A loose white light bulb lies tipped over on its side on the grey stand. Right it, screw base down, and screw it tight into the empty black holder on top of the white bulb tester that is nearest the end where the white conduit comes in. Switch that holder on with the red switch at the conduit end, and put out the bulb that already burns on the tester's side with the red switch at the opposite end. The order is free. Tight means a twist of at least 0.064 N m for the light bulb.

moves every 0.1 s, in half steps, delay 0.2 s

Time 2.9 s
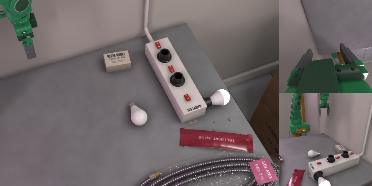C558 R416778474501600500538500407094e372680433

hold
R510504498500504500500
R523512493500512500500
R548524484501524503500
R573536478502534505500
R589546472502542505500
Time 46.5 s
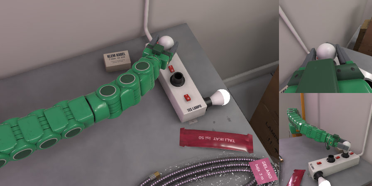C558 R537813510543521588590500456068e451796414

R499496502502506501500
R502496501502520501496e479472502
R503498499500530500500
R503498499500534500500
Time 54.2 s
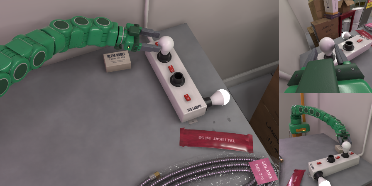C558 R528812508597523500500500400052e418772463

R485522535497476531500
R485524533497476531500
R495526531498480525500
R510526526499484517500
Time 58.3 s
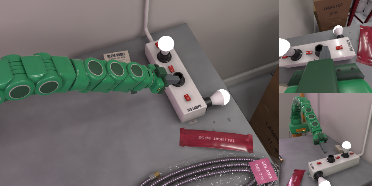C558 R545820469579553532538500407000e439750425

R513500490e510514478
R513500490e511518474
R514500489e511520470
R514500489
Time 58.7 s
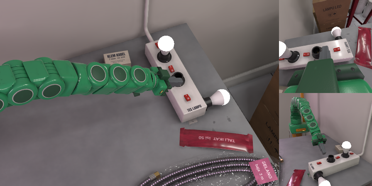C558 R547820467580552532537499407000e441752422

R516506489e514538458
R513508490e512548453
R509504489e508546453
R518506479e513546455
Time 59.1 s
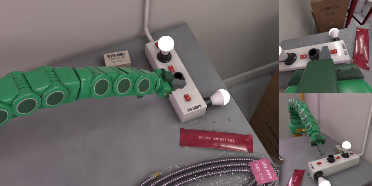C558 R551820464579553531537499407000e443757416

R530524467e523560453
R530522472e522560460
R521520477e514550469
R510516487e507540479
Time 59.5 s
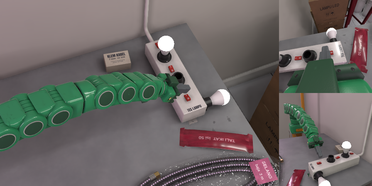C558 R555823461578554532538499407000e446767407

R504516495e502536486
R500518500e501536492
R500516500e499532493
R501508498e501522494
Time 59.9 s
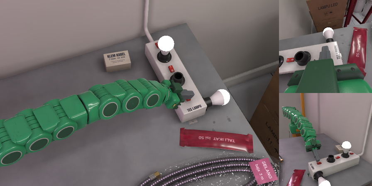C558 R557827457578554532538500407000e448777402

Re501510498
R501502503
hold
hold
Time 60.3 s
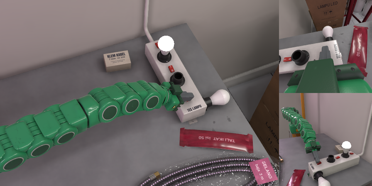C558 R558829457578554532538499407000e448781401

R499494502
R496484500502500501540
R486466496501500503540e490474489
R475452491498500505540e483484479
R460442482496500509540e475476472
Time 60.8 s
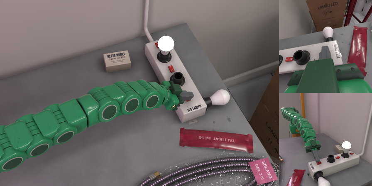C558 R557827457578554532538500407006e447780401

R444442478494500515540e470456469
R440442473492498518540e471456472
R440444473493498521537e474472475
R451458478495500517500e480484485
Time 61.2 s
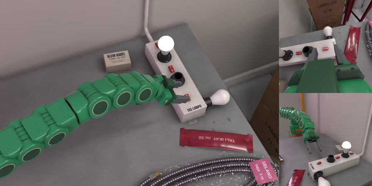C558 R547815453574561530538500407064e442773396

R465470485494500513500e488488493
R481488494
hold
hold
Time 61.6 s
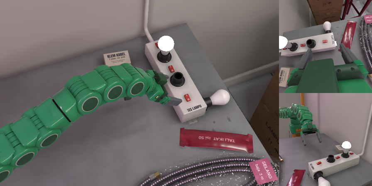C558 R537807449567569527538500408094e437768392

hold
hold
R501498498
hold
hold
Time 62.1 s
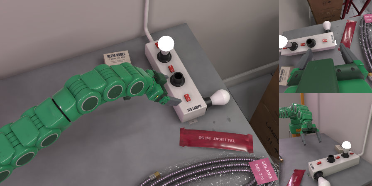C558 R537807449566570527538500408094e437768392

hold
hold
hold
hold
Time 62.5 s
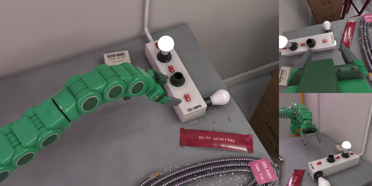C558 R537807449566570527538500408094e437768392

hold
hold
hold
hold
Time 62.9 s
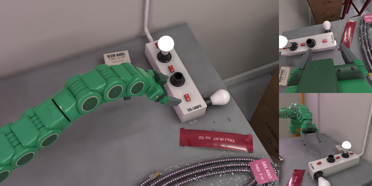C558 R537807449566570527538500408094e437768392

done
